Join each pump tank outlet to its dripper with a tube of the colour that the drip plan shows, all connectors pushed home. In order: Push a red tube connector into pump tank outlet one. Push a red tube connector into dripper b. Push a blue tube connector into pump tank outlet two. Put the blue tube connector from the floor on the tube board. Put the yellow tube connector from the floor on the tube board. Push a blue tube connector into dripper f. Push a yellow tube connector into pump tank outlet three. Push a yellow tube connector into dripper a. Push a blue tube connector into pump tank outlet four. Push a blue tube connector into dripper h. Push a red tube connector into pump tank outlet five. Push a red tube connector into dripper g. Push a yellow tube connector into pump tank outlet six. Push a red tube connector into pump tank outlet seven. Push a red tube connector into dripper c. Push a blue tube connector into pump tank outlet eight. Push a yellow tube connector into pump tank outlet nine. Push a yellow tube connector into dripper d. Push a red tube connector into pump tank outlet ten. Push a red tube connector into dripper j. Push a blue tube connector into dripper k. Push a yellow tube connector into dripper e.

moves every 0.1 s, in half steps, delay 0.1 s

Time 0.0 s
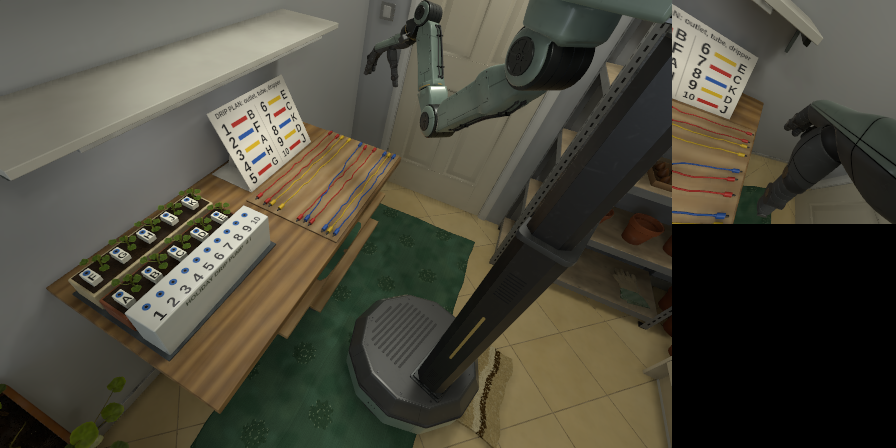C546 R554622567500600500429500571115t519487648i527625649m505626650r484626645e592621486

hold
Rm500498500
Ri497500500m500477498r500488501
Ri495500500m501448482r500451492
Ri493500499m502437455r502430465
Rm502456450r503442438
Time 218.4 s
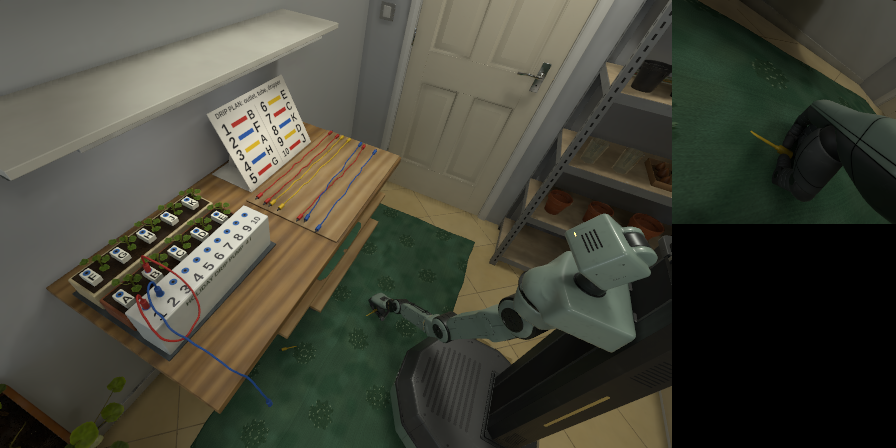C546 R590905476499600500449499586001t522541628i525569630m508552582r487549573e634787397

Rm500500496r500501497
R502498498t501503499m500501497
R502492498
R500486500t501504499i501496499m500501499r500501498
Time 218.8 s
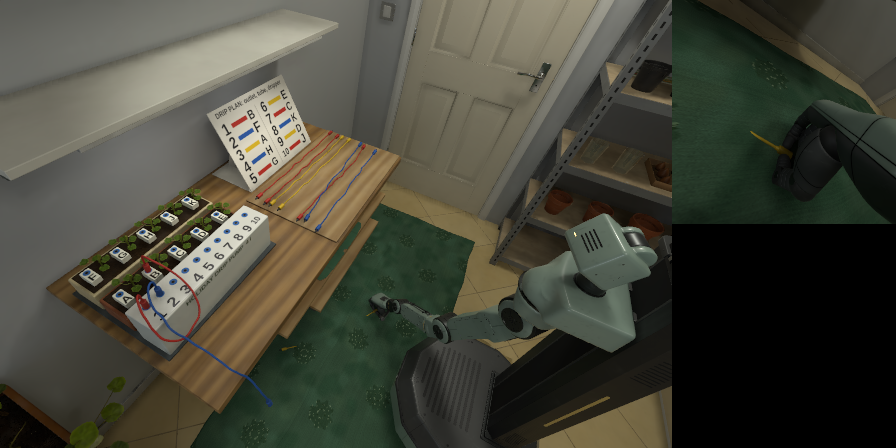C546 R590904476500600500449500586001t522541628i524569630m508553578r487550571e634788395

R500484500
R500486500
R500486502
R498486502
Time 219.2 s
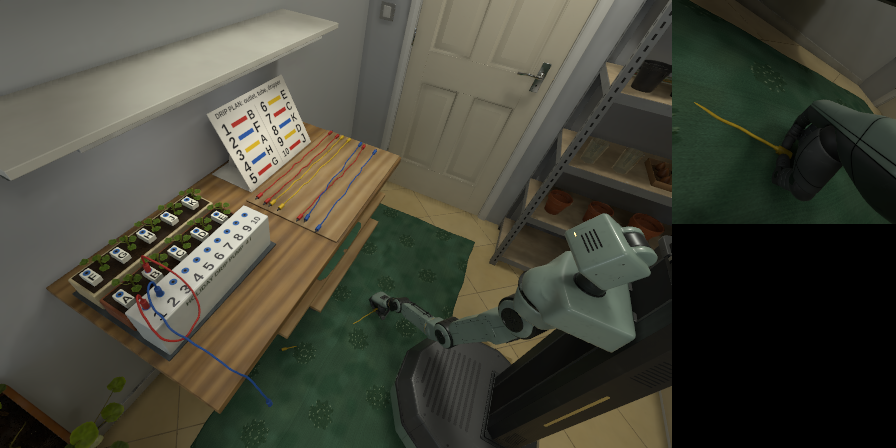C546 R590901476500600500449500586001t523541629i525569631m508554578r487550569e636789391

R498482502
R500472500
R500464500
R500460500
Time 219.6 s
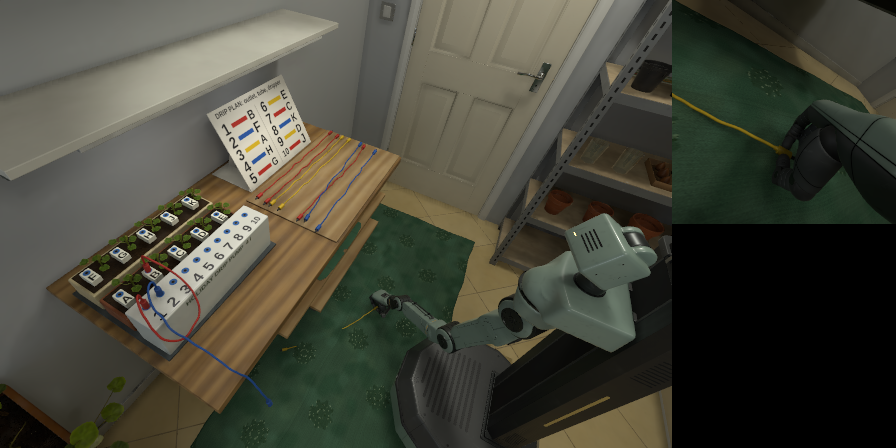C546 R590895477500600500449500586001t523541629i525569631m508554578r487550569e638791387

R500458500
R500458500
R500458500
R500458500
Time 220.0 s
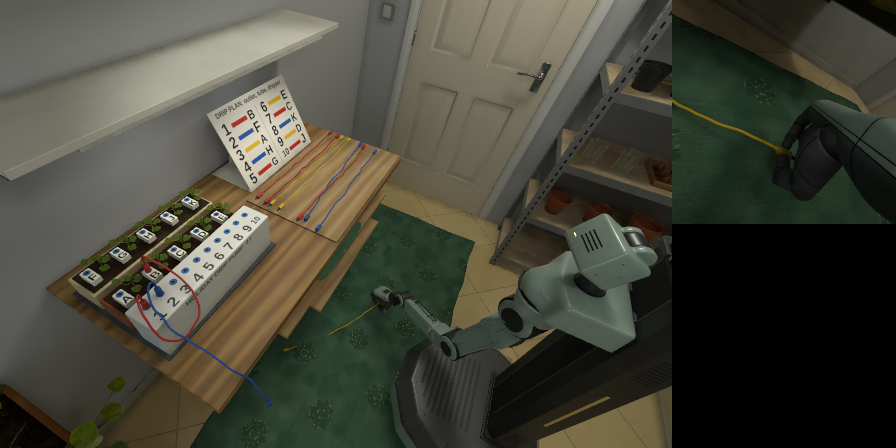C546 R590885477500600500449500586001t523541629i525569631m508554578r487550569e641793381

R500462500
R500476500
hold
hold
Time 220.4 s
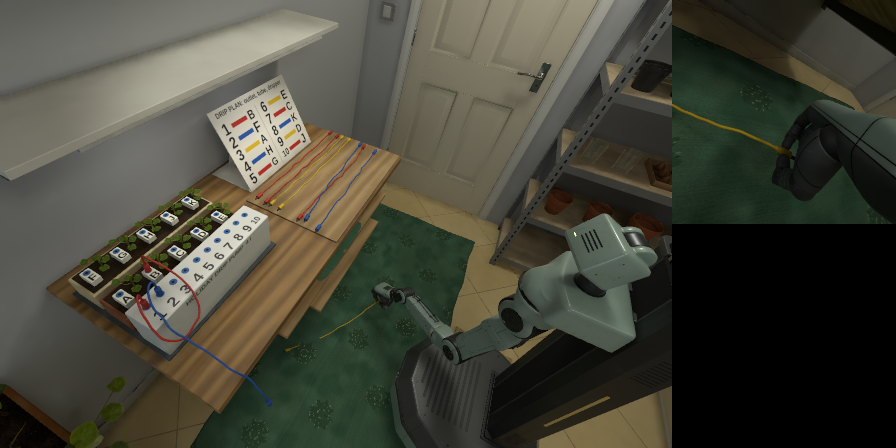C546 R590880476500600500449500586001t523541629i525569631m508554578r487550569e642793379

hold
hold
R500494500
R500484500e500486500
R500476500e498472502
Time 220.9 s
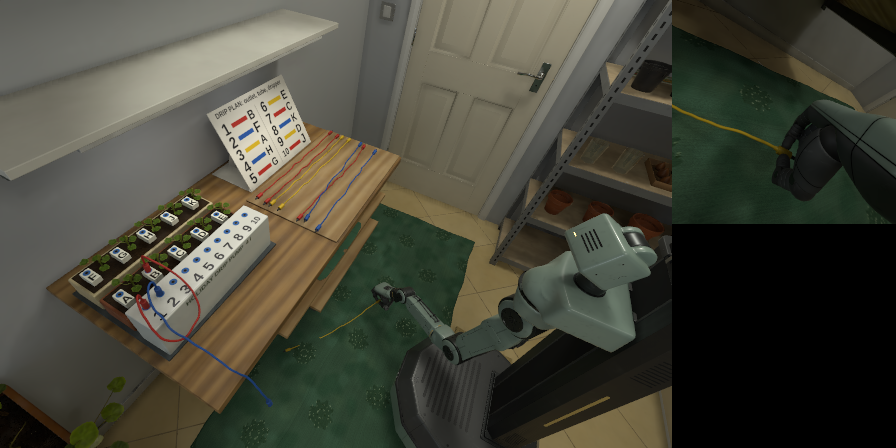C546 R590878476500600500449500586001t523541629i525569631m508554578r487550569e642792378

R498466500e498462502
R500458500e500460500
R500450500e502460498
R500454500e502460498
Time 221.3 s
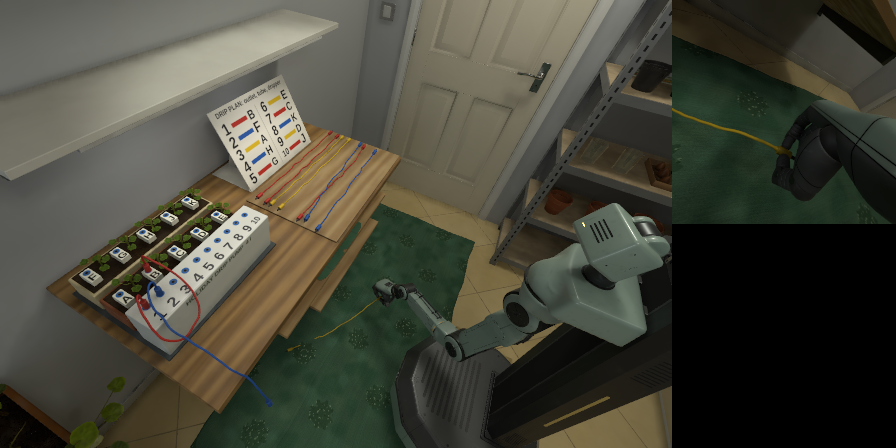C546 R590869476500600500449500586001t523541629i525569631m508554578r487550569e642783378

R500456500e500460498
R500458500e500460498
R500462500e500460500
R500462500e500460500
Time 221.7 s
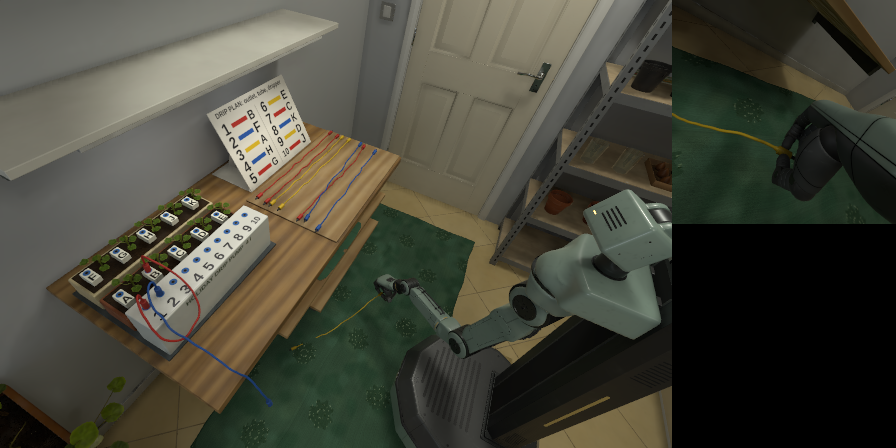C546 R590859476500600500449500586001t523541629i525569631m508554578r487550569e642775378

R500462500e500460500
R500460500e500460500
R500462500e500460500
R500460500e500460500
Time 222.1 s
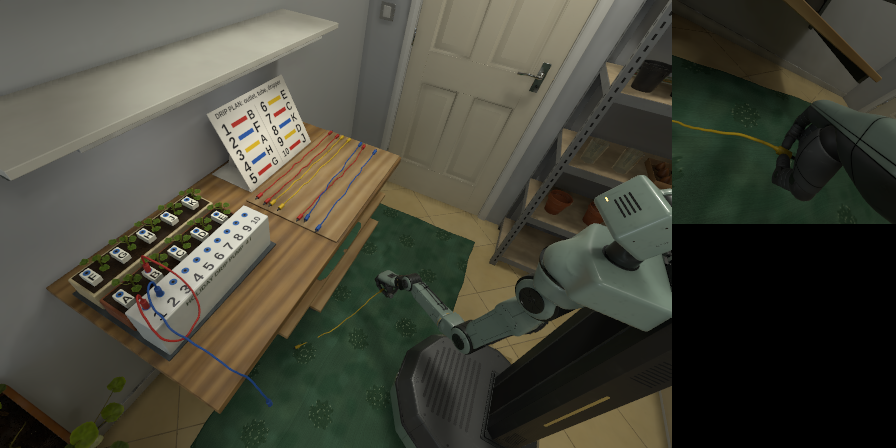C546 R590851476500600500449500586001t523541629i525569631m508554578r487550569e642766378

R500462500e500460500
R500460500e500460500
R500460500e500460500
R500460500e500460500
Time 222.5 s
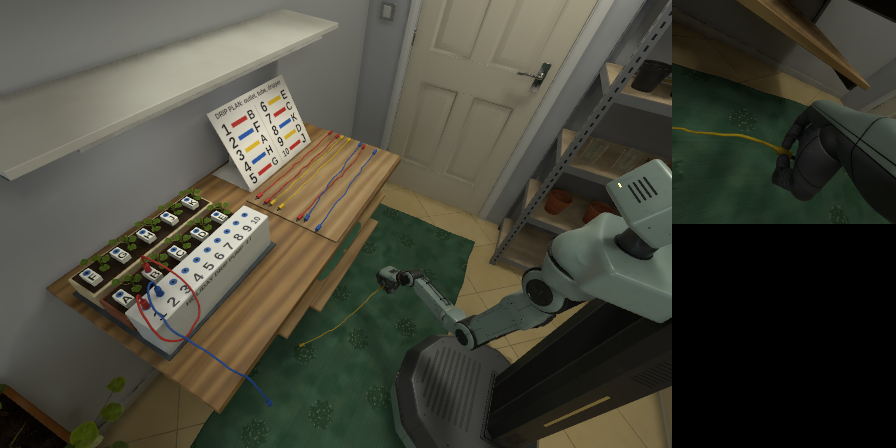C546 R590842476500600500449500586001t523541629i525569631m508554578r487550569e642757378

R500460500e500460500
R500458500e500460500
R500462500e500460500
R500462500e500460500
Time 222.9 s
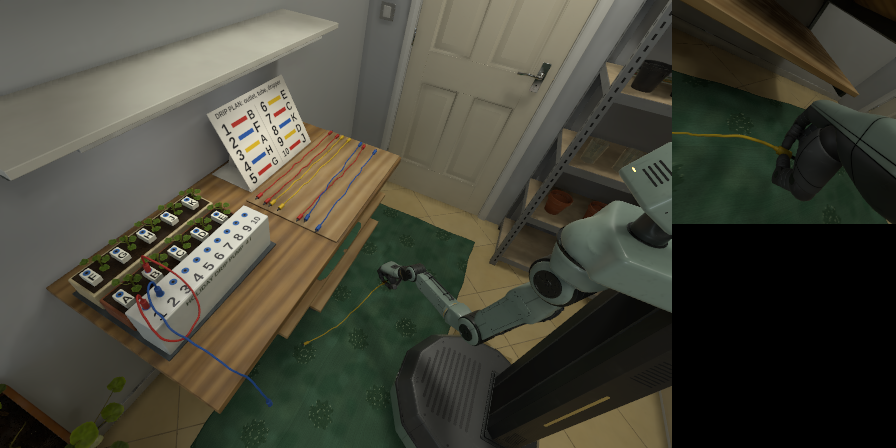C546 R590833476500600500449500586001t523541629i525569631m508554578r487550569e642748378

R500460500e500460500
R500466500e498460502
R500476500e497462505
R500486500e498476502
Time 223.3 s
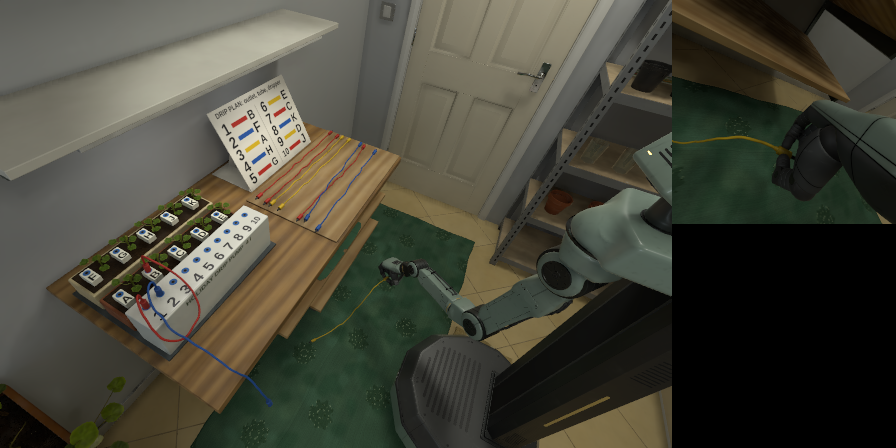C546 R590825476500600500449500586001t523541629i525569631m508554578r487550569e642739379

hold
hold
hold
R500496500
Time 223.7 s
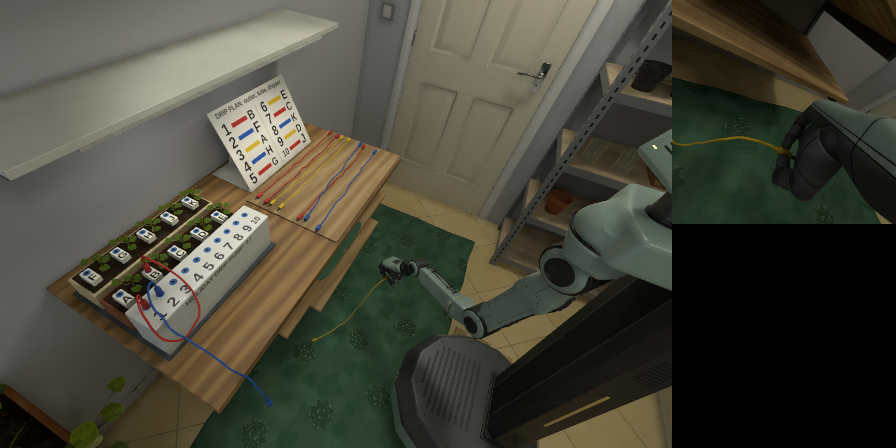C546 R590825476500600500449500586001t523541629i525569631m508554578r487550569e641738379

R500492500e500492500
R500482500e500482500
R500472500e500472500
R500462500e500464500
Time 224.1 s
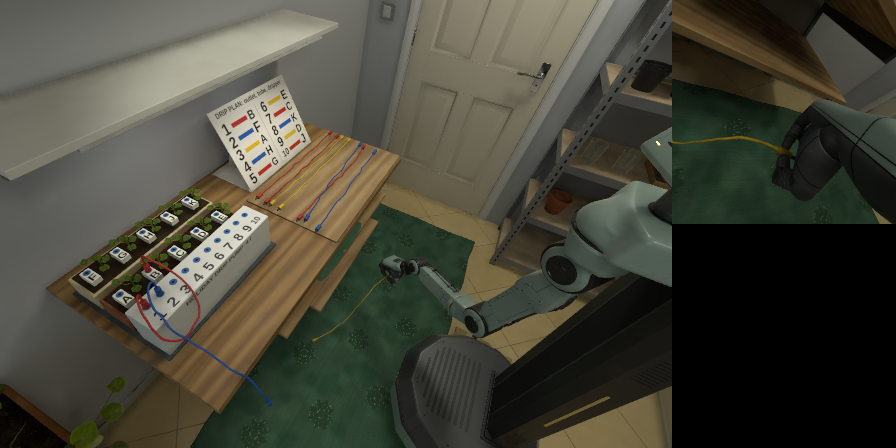C546 R590821476500600500449500586001t523541629i525569631m508554578r487550569e642735379

R500454500e500460498
R500448500e501460496
R500454500e502460498
R500460500e500460500
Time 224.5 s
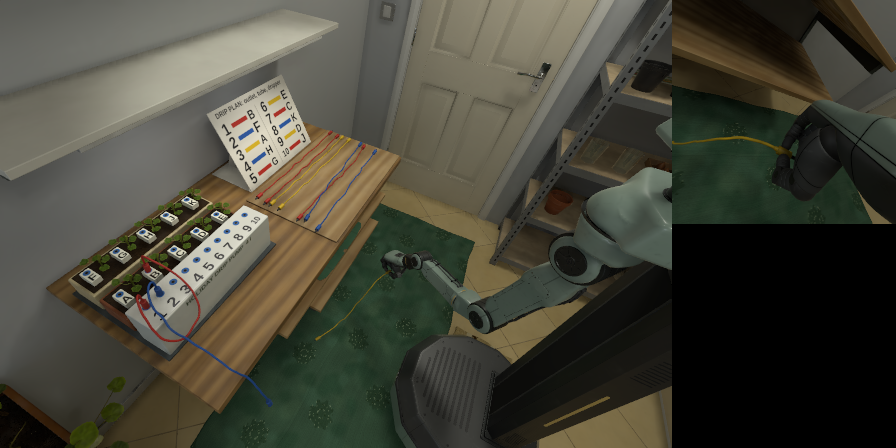C546 R590810476500600500449500586001t523541629i525569631m508554578r487550569e642726378

R500462500e500460500
R500458500e500460500
R500458500e500460500
R500460500e500460500
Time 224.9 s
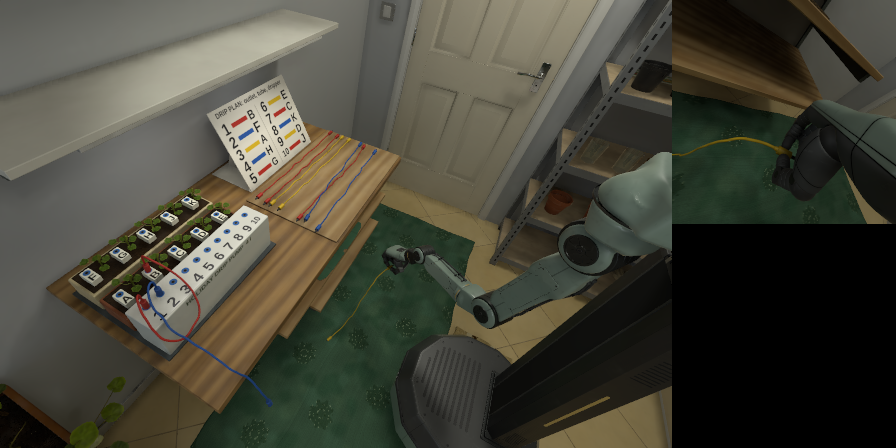C546 R590801476500600500449500586001t523541629i525569631m508554578r487550569e642717378

R500460500e500460500
R500462500e500460500
R500460500e500460500
R500462500e500460500
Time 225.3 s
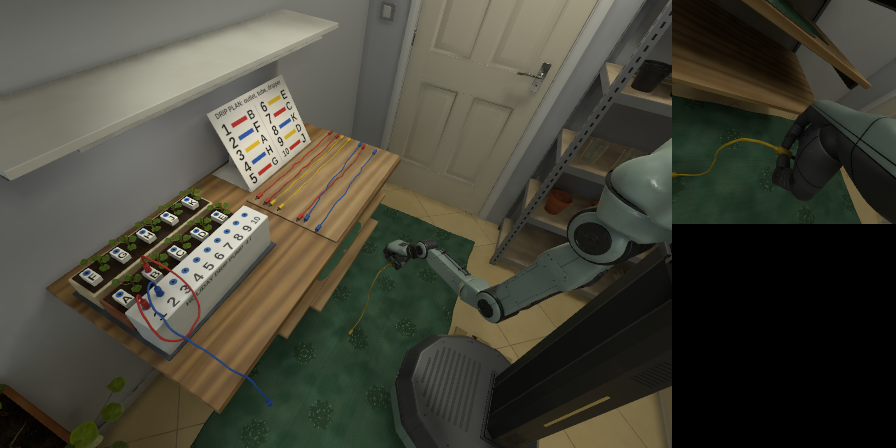C546 R590793476500600500449500586001t523541629i525569631m508554578r487550569e642708378

R500462500e500460500
R500460500e500460500
R500460500e500460500
R500460500e500460500
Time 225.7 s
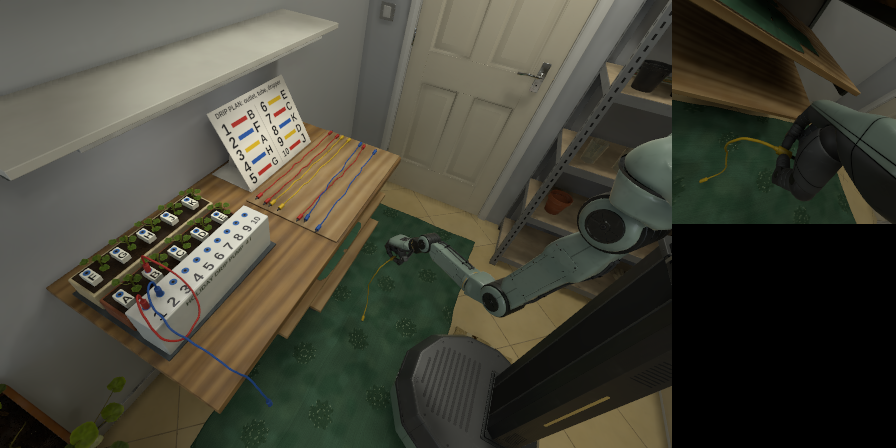C546 R590784476500600500449500586001t523541629i525569631m508554578r487550569e642699378

R500460500e500460500
R500458500e500460500
R500460500e500460500
R500462500t501503499i501496497e500460500
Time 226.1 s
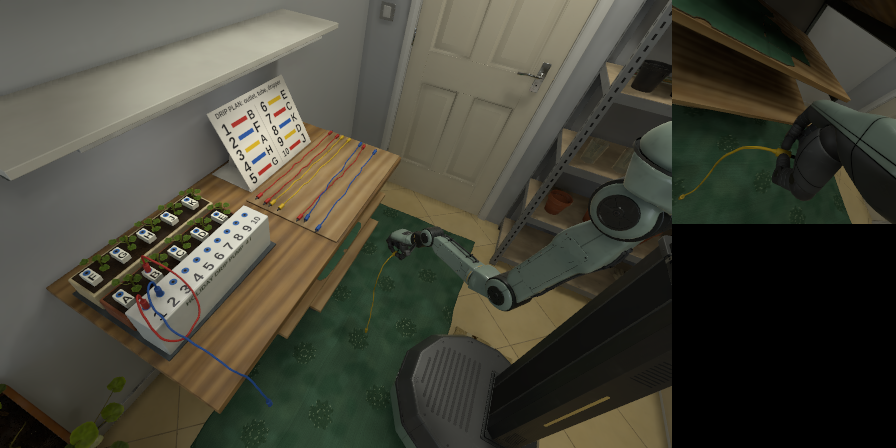C546 R590775476500600500449500586001t523541629i525569631m508554578r487550569e642690378

R500468500e498460502
R500478500e499466504
R500488500e498480502
hold
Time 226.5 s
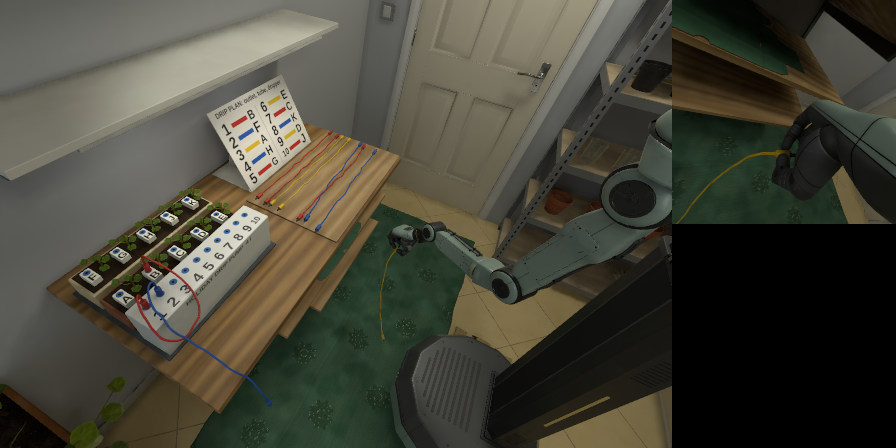C546 R590770476500600500449500586001t523541629i525568630m508554578r487550569e641683379

hold
hold
hold
hold
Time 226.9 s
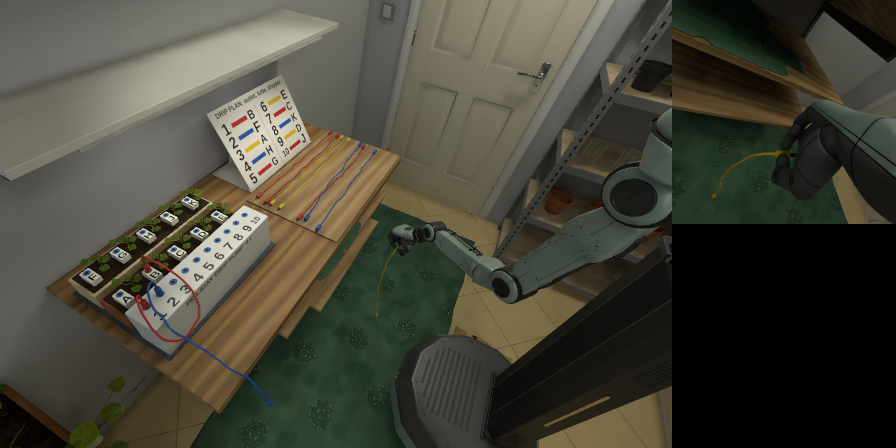C546 R590770476500600500449500586001t523541629i525568630m508554578r487550569e641683379

hold
R494458491503494497500
R490416484507488492500
R490398482509484492500
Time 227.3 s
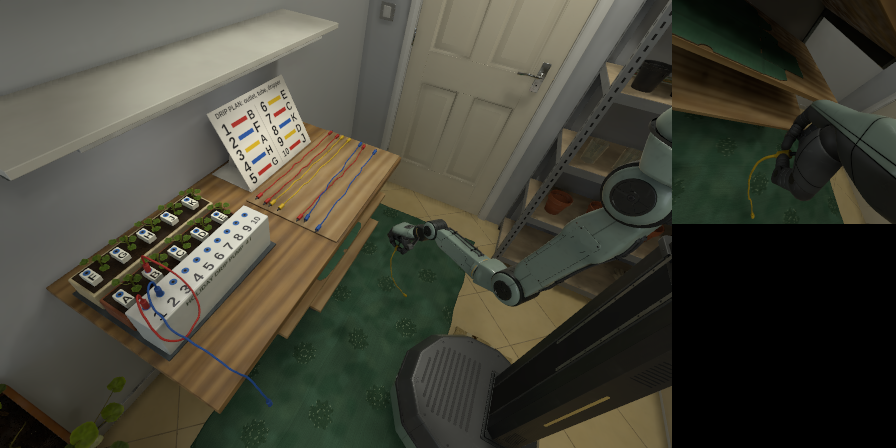C546 R589761475502600503445499584001t523541629i525568630m508554578r487550569e643684375

R490396480507482492500
R490396480507482492500
R488394480507482492500
R487394478507484492500
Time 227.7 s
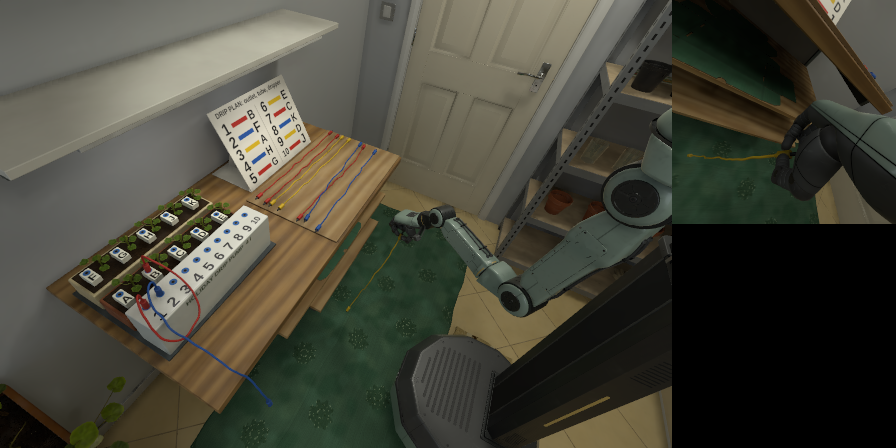C546 R586738471507599510434497575001t523541629i525568630m508554578r487550569e645684369

R487394476507484492500
R484396475509486492500
R484398473509488492500
R481398469507488494500
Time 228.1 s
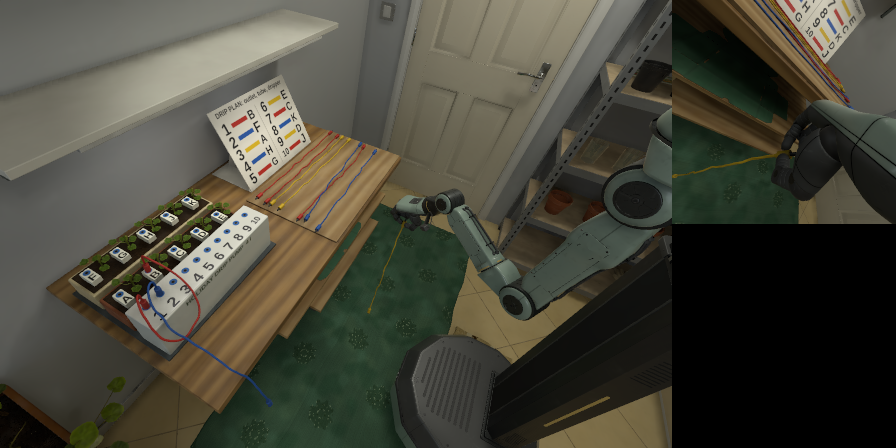C546 R583715465511598518427496568001t523541629i525568630m508554578r487550569e645684368

R479396470507490494500
R478398466509492496500
R478400462509492496500
R475402460507494496500
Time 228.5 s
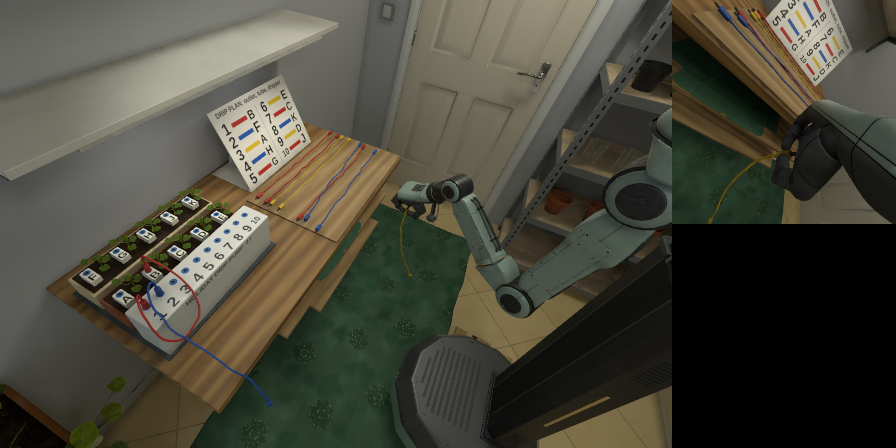C546 R579692458513596526422493562001t523541629i525568630m508554578r487550569e642684370

R473404461508496498500
R472404457510498498500
R470404455510498498500
R470406453510498500500
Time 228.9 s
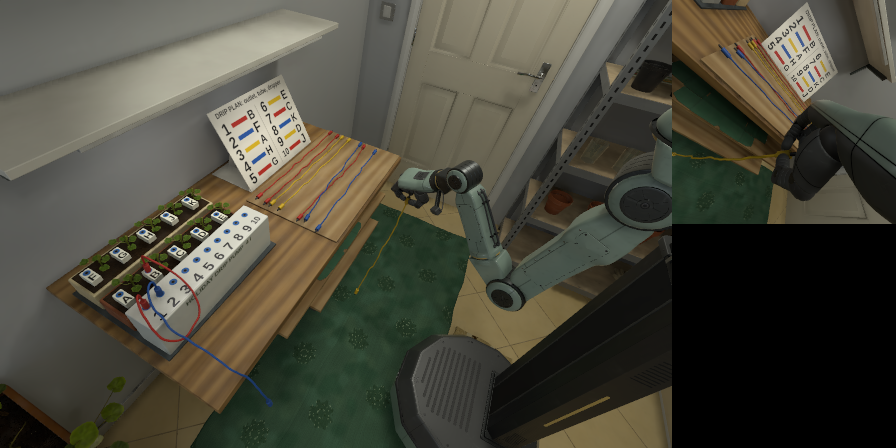C546 R573671449513593534421489560001t523541629i525568630m508554578r487550569e634683375

R469408451510500500500
R467408452512502498500
R467406452515504495500
R467406450519506494500
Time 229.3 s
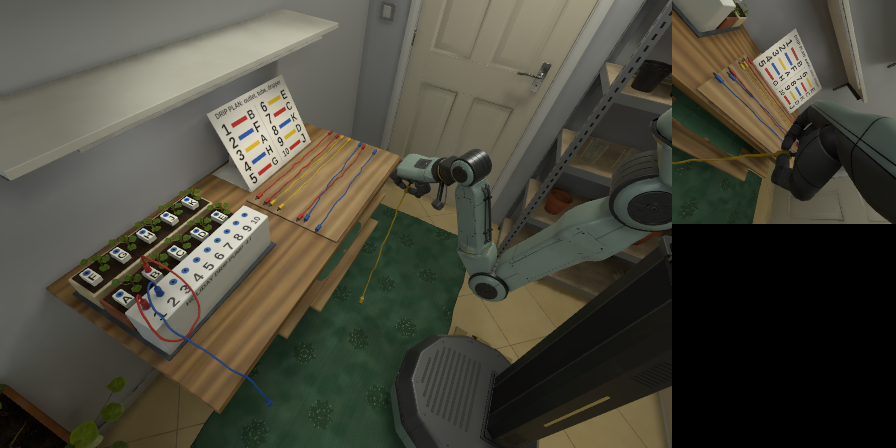C546 R566650439515589543421484559001t523541629i525568630m508554578r487550569e619678379

R466408448523508495500
R467410450524508497500
R469410449522504499500
R469410451523500501500
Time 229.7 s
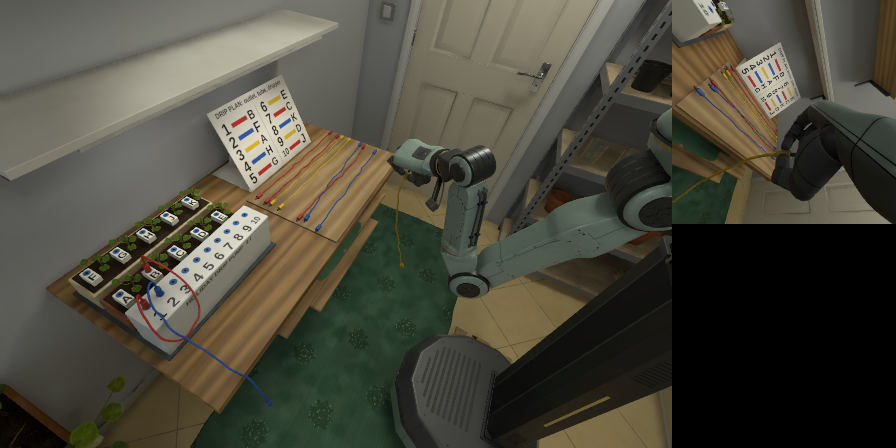C546 R559630429518580558424475559001t523541629i525568630m508554578r487550569e600671374

R471410451521498504500
R471408451515494505500
R472408453511494506500
R470410457507496505500
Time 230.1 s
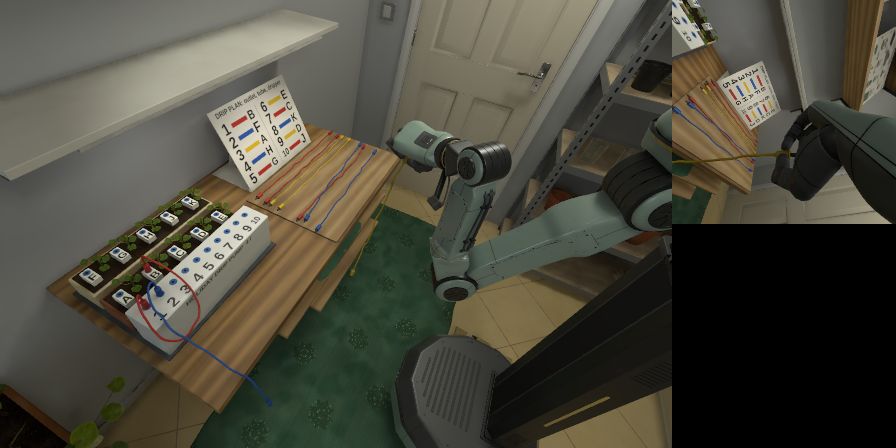C546 R552609418513572568423465553001t523541629i525568630m508554578r487550569e583660365

R470410457
R473414459
R476416462502500498500
R478418466
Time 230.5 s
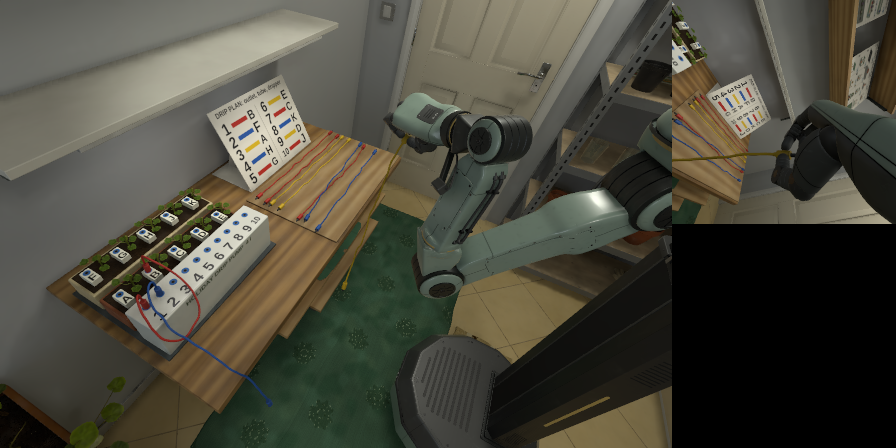C546 R546590409513571569423464552001t523541629i525568630m508554578r487550569e567643356

R481422469502498500500t500504499i500496499
R484428473
R487430476
R487434478
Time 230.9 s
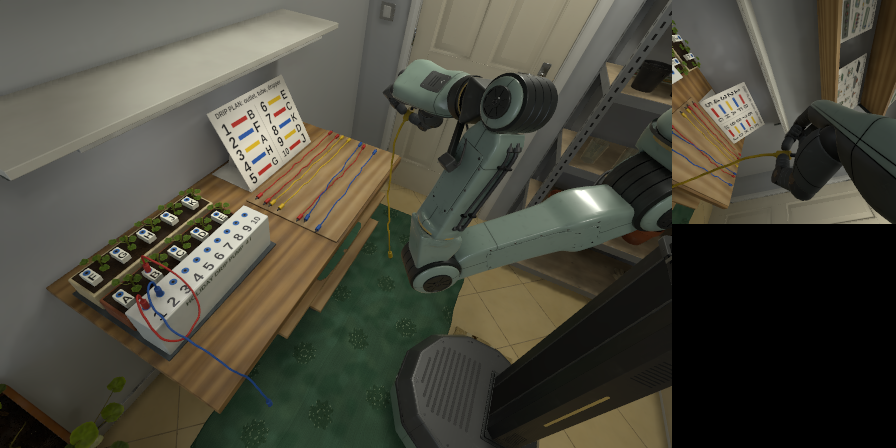C546 R542573403513571569422464551001t523541629i525568631m508554578r487550569e557626349

R488438480
R490438480504500501500
R490440482507502503500
R493460487
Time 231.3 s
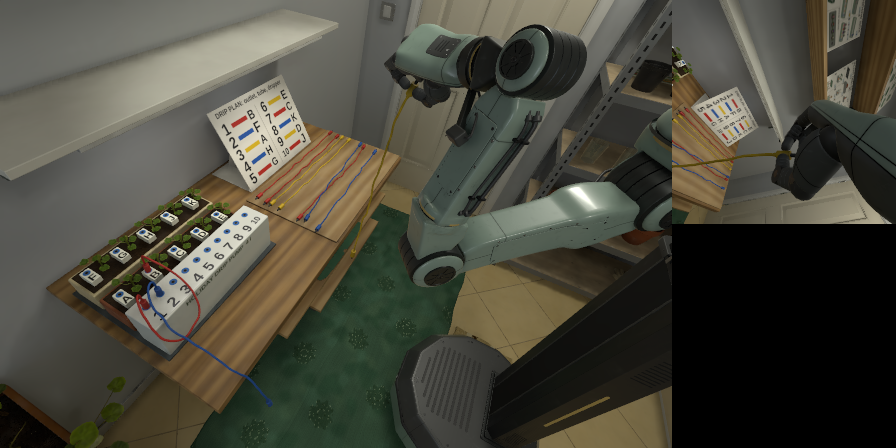C546 R540559398513569571423462551001t523541629i525568631m508554578r487550569e553613343

hold
hold
R500500502502500500500
hold
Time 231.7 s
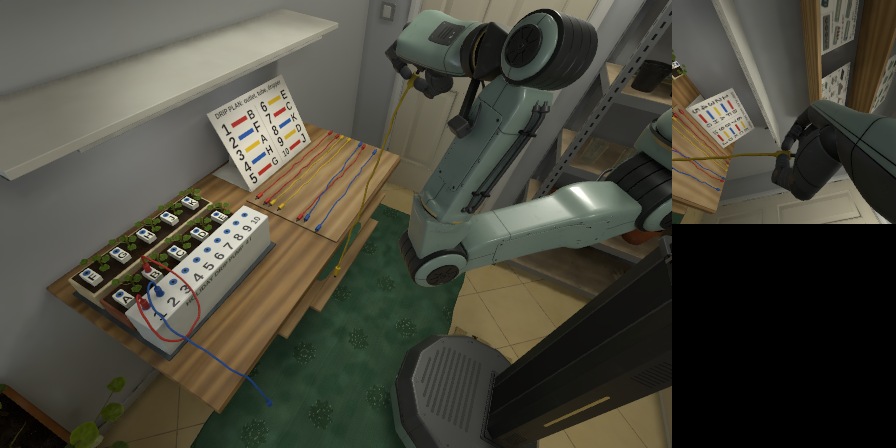C546 R540557398513569572423461551001t523541629i525568631m508554578r487550569e553612342

hold
hold
R500500502
hold
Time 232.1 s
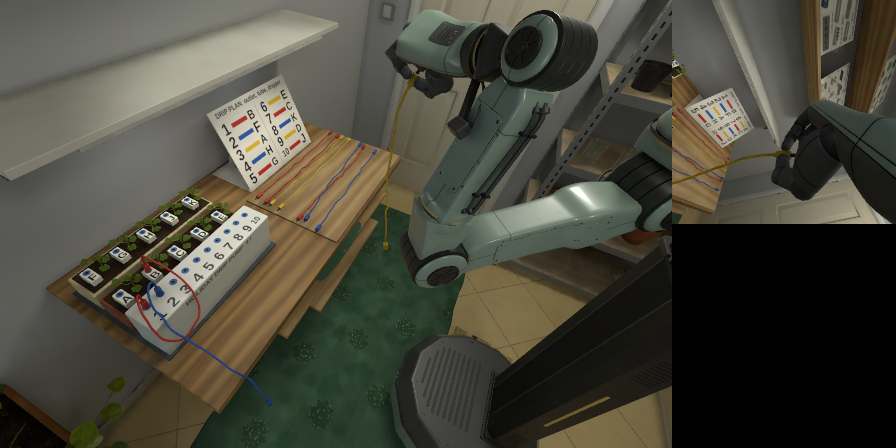C546 R540557398513568572423461550001t523541629i525568631m508554578r487550569e553612342

hold
hold
hold
hold
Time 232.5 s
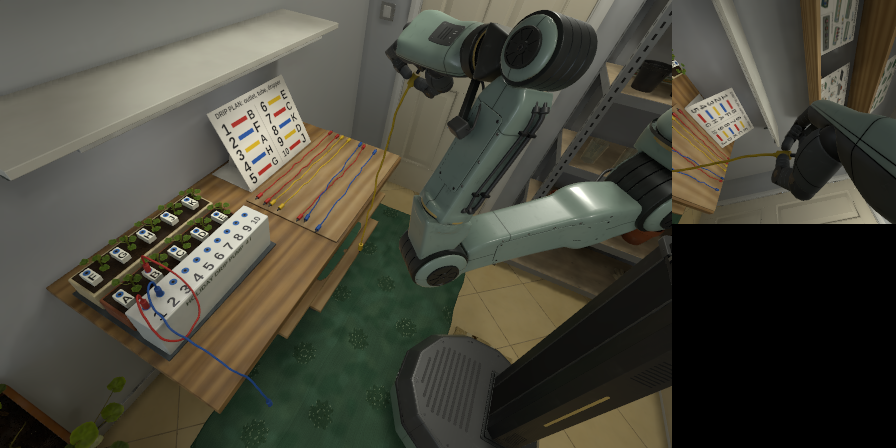C546 R540557398513568572423461550001t523541629i525568631m508554578r487550569e553612342

hold
hold
hold
hold
